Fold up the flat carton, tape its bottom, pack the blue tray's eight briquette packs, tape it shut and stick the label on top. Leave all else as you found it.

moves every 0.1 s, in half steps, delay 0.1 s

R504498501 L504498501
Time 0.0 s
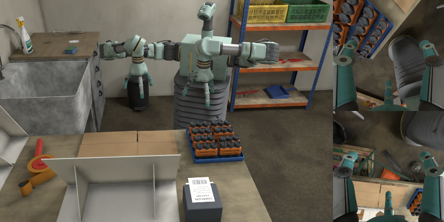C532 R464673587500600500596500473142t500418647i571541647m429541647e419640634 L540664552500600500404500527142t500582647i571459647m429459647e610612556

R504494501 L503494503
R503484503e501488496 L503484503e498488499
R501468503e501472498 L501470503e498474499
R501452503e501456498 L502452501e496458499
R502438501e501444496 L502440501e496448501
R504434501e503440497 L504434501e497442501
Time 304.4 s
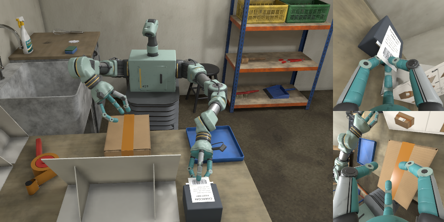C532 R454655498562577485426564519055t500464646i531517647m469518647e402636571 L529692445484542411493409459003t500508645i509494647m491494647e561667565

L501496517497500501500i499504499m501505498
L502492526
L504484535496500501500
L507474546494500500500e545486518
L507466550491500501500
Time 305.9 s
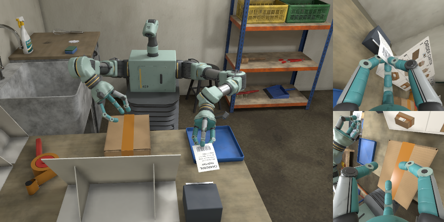C532 R454655498562577485426564518055t500464646i531517647m469518647e402636571 L534670469484534407494406466002t500506645i510494647m492494648e586656579

Li496504498m494503500
Li496506497m495505499
Li497507497m497506498
Li498508497m501507497
hold
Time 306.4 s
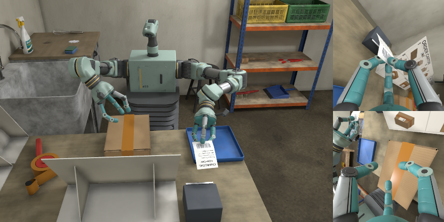C532 R454655498562577485425564519055t500464646i531517647m469518647e402636571 L534668470484535408494406466004t500505645i509493647m488493647e587655580

L498496499
hold
hold
hold
hold
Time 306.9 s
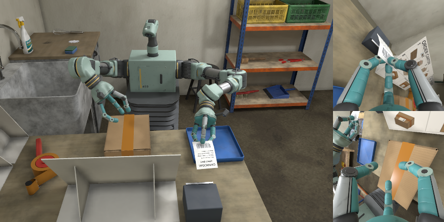C532 R454655498562577485425564519055t500464646i531517647m469518647e402636571 L534668469483534408494406466004t500506645i509494647m488494647e586655580

Rt500508500i492496500m507496500 L483494516502500501500e494490498
Rt500512500i489494500m510494500 L463492532504500499500e492480500
R500498506t500512500i489494500m511494500 L432484558507500498500
R498498508t500511500i490494500m510494500 L407480578509500499500
Rt500507497i490494496m510494496 L391480590511500497500
R498498508t500502500i497498500m503499500 L385478594511500497500
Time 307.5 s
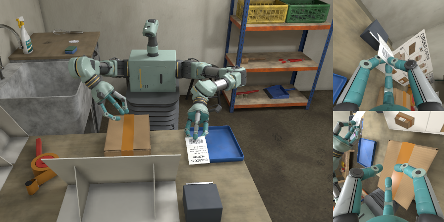C532 R454655498562577485425564519029t500478647i519511647m480511647e402636571 L525667476484537409493407463004t500506645i509494647m488494647e585650580

R500498508t500505498i492496497m507496497 L384478596513498498500e443438487
Rt500515494i482490490m518490490 L384478598513498498500e433436486
Rt500501500i498499499m502499499 L384478598513498498500e424432487
R500496506t500506497i492495495m509495495 L384478598513500498500e418436489
R502496507498500499500t500492504i510506505m491506505 L384478598513500498500
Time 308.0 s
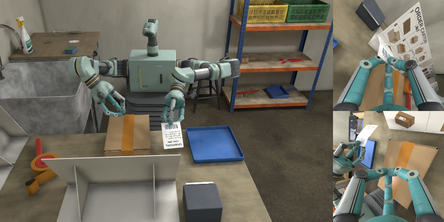C532 R454655499562577485426564519001t500490642i506503641m493503641e401636571 L501663496485545412493411456004t500506645i509494647m488494647e574638578

L384478596513500498500
R501498509 L384478596511500497500
L389478593511500497500
L406482582509500497500
L428486563509500499500
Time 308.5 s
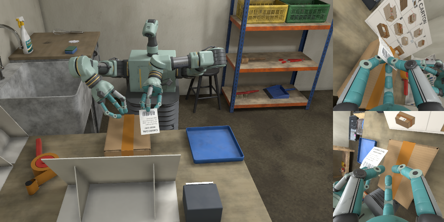C532 R454655499563577485426564518020t500482646i515509646m485509646e399636572 L478659515486553416491415448004t500506645i509494647m488494647e555625577

L457490539
R503498505
hold
hold
hold
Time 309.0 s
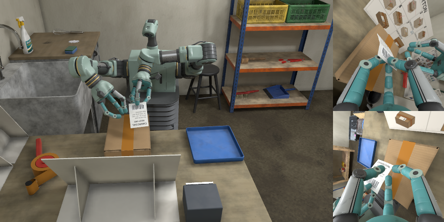C532 R454655500563576485426564518020t500482646i516509646m484509646e399636572 L468658523486556418491417445004t500506645i509494647m488494647e546620578

hold
hold
R503496503 L504498501
hold
hold
hold
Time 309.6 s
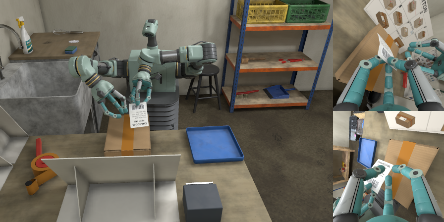C532 R454655499563576485426564518020t500482646i516509646m484509646e399636572 L468658523486556418491417445004t500506645i509494647m488494647e546621578

hold
R509504505 L497506503500498500500
R519512506 L493516502
R535528509 L491536501
R547538510 L493552502500498500500
R557546511 L497562503
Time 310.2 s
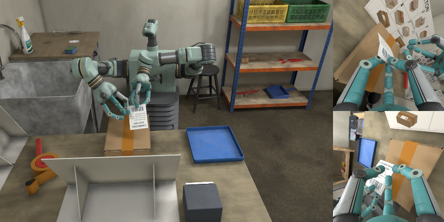C532 R457657500563577485426564518020t500482646i516509646m484509646e399637571 L467662523487556418491417445004t500506645i509494647m488494647e545622577

R559550512 L499564502
R553546510 L501558503
R543542509 L501552503
R531536508 L501542503
R525536508 L501536503
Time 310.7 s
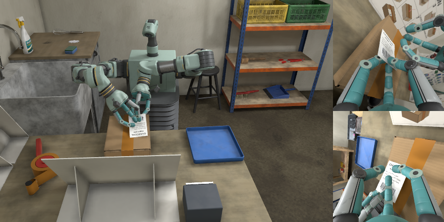C532 R468667501562577485426564518020t500482646i516509646m484509646e398643569 L467674523487556418492417445004t500506645i509494647m488494647e543627573

R517538507 L501526503
R513540506 L501518503
R509542505
R505540504
R501534503 L501500503
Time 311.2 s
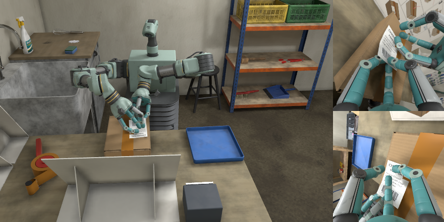C532 R471676502563577485426564518020t500482646i516509646m484509646e396648568 L467679523487556418492417445004t500506645i509494647m488494647e543630571

R501528504
R501520503
R501514503
Rm500501501
Li500502499m505500500
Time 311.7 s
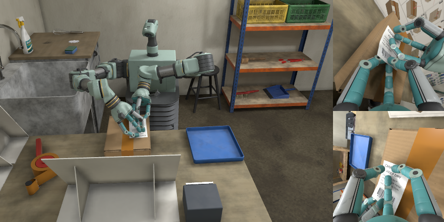C532 R470680502563576485426565518019t500482646i515507646m484507646e395651568 L467679523487556418492417445004t500506645i509493647m488495647e543631571

R503508503 Li499504498m505499500
Ri500503502m500504502 Li499506498m506498500
Ri500504502 Li499509497m506501499
Rm499505502 Li497509496m505504498
Ri501505502m499506502 Lt500497498i499505498m501502499
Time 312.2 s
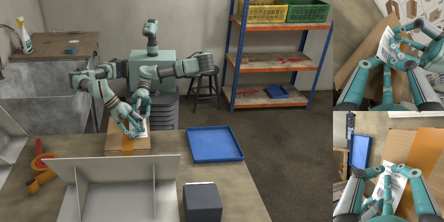C532 R470680502563576484426565518018t500482646i515506646m485506646e394651568 L467679523487556418492417445002t500505645i509492647m494492647e543631571

Ri501506502m499507502 Lt500499500i500499500m498500500
L501494503t500501500i501499500m496499500
Ri501507502m498508502 Lt500503500i503498500m495498500
L501492503t500504500i504498500m495498500
Ri501507502m498508502 L503494503t500509500i507497500m494498500
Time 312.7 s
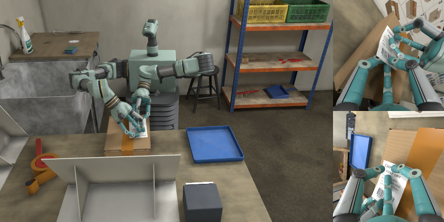C532 R470680502563576484426565518018t500482646i515507646m485507646e394651568 L467679523487556418492417445006t500507645i510491647m490491647e543631571

Ri502508502m498509502 L505494510t500508501i508498500m496499500
L508494521t500506501i508499500m497501500
Rm498509502 L508494534498500499500t500503501i506500500
Ri503507502m498509502 L509494545i503501499
Ri505507502 L511492554i499501499e500474513
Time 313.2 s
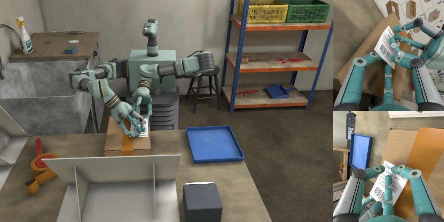C532 R471680502563576485426565518018t500482646i513509646m485508646e394651568 L467678526487556418491417445021t500516646i520490647m485491647e543629572

Rm498507502 L511488558i496501499
Ri505507503 L522482557i496501500
R501510503i505507503m497507502 L538474554i496501500
R501508504i506507503 L559462546
R500508506m496508502 L579452535
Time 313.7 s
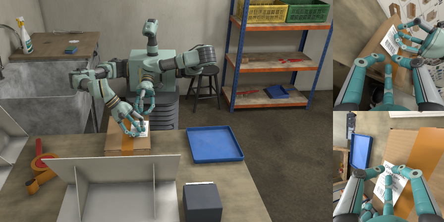C532 R471680502563576485426565518018t500482646i514509646m486509646e394651568 L472675537487555418491417445018t500517646i516491646m485491647e545623575

R500508513 L588448527
R500508519i506507504m495508503 L588450521
R499508529 L581456517
R498508535m494507503 L576460511
R498510541m493507503 L572462510
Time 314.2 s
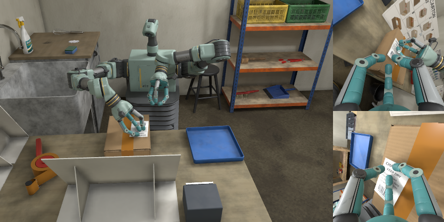C532 R470680505563576484426565517022t500482646i520507648m487510646e392651569 L489666542487555418491417445018t500517646i515492646m485491647e563619583

R497510543i499509501m492507504 L571462507
R499510544i497509500 L570462509
R499510544i496509500m491507504 L570462509
R498512541i496508500 L571462507
R498510541i496508500m491507504 L569462507
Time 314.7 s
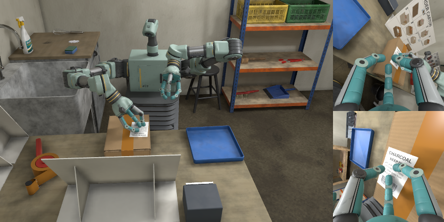C532 R470680512563576484426565517021t500482646i519509647m486509646e386651571 L503659543487555418491417445018t500517646i515492646m485491647e579621592

R498510539i496508500 L563466507e559514548
R498510533i496508500 L550472507
R499510525 L534480504
hold
hold
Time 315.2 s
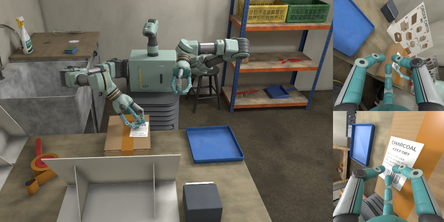C532 R469680518563576484426565517020t500482646i515510646m484508647e382651574 L514653544487555418491417445018t500517646i515492646m485491647e591623601

Rm493508503
L499498502
Ri499507502
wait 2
Rm494509503
hold
L497498501
hold
Rm495509503
hold
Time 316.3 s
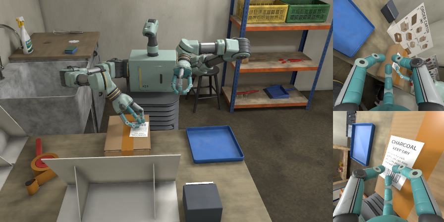C532 R469680518563576484426565517020t500482646i515509647m483509647e381651574 L514653544487555418491417445018t500517646i515492646m485491647e591624602

Ri500507501
hold
Rm496509502
R500504506t500492500i508511501m488513502 Lt500509500i507496500m493496499
R498494508t500485500i516515500m480518500 Lt500516500i514492500m486492499
R489478507i518516500m478519500
R479458508i517514500m479517500 Lt500508500
R462440515i512509500 L499494502
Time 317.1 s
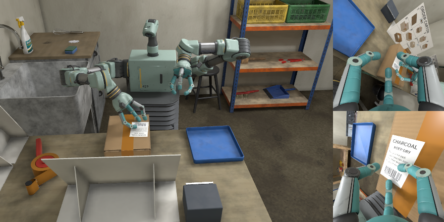C532 R469678519563576485426565518053t500468647i528521646m469521646e381650574 L515653544487555418491417445046t500531647i527485646m473484646e591624602

R442424524i503499500m498500500 L499490502
R420416534i496493500m508491500 L499484504
R406414540i494492500m510489500 L499480504
R397414541i495494500m508492500 L499480504
R395416543 L499480502
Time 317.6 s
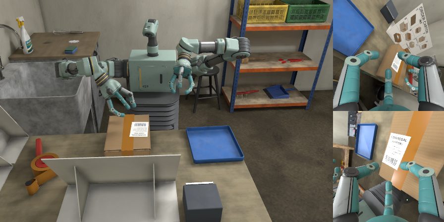C532 R455663524563576484426565518055t500467647i531519646m468519646e374644581 L514651544487555418491417445050t500533647i529484646m471483646e591623602

R404426539 L499482502
R423440533 L499484502
R449458524 L499488502
R473476513
hold
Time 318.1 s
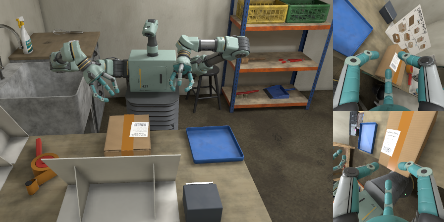C532 R438650530563576485426565518051t500467647i529517646m471517646e366639590 L514648544487555418491417445050t500533647i529484646m471483646e591622603

hold
hold
L501498503
hold
hold
L503498503
R500498500
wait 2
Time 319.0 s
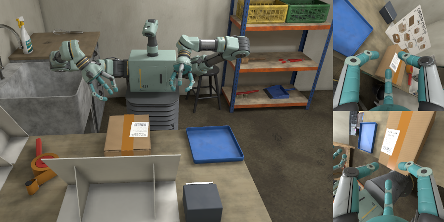C532 R437650530563576485426564518051t500467647i529517646m471517646e366638591 L514648544487555418491417445050t500533647i529484646m471483646e591622603

hold
hold
hold
hold
hold
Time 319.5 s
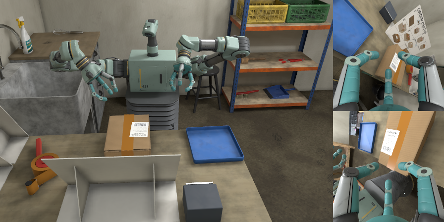C532 R437650530563577485426564518051t500467647i529517646m471517646e366638591 L515648544487555418491417445050t500533647i529484646m471483646e591622603

hold
hold
hold
hold
hold
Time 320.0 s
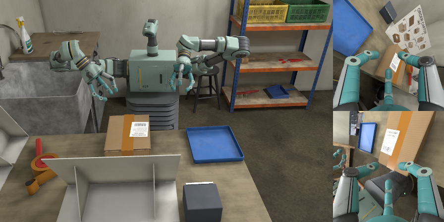C532 R437650530563577485426564518051t500467647i529517646m471517646e366638591 L515648544487555418491417445050t500533647i529484646m471483646e591622603

done
